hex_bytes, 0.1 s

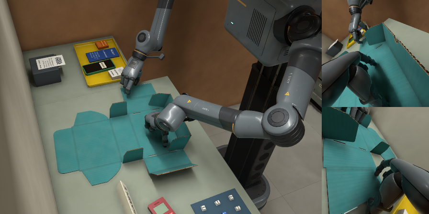R -81 969 1089, -14 99 -6, -46 -12 -88, 37, tips 16 10 113, 27 82 114, 6 44 75, -13 40 67. L 37 964 834, -1 100 1, 46 2 -89, 70, tips 17 13 121, 29 -102 125, 6 -44 75, -13 -40 67. Base. Camera 979, 4 70 71, 100 -5 0

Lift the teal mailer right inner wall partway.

7FB8037DE800800800A498008008008008008008008008008008008008008008008008008006FA800800800800800800800800800800800800800800800
